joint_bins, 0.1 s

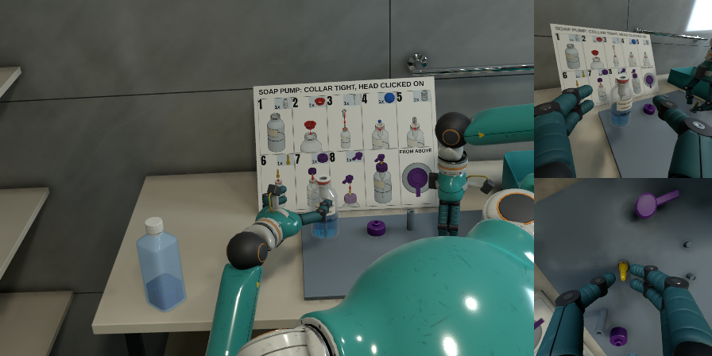R joints 131 115 -108 124 -82 79 87, 386 -410 843, 0 0 -100, -60 80 0, 19, tips 0 -19 146, 12 17 147, -12 17 146. L joints 65 13 -23 109 -136 49 -99, 547 -152 952, 45 -89 -9, -89 -45 0, 83, tips 0 51 145, 12 -50 147, -12 -49 146. Torso joints 356. Base. Camera -578 674 1768, 73 -48 -48, -58 -81 -7

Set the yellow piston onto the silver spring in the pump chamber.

128 128 128 128 128 128 128 38 128 128 128 128 128 128 128 128 128 128 128 128 128 128 128 128 169 128 128 128 128 128 128 128 128 128 128 128 128 128
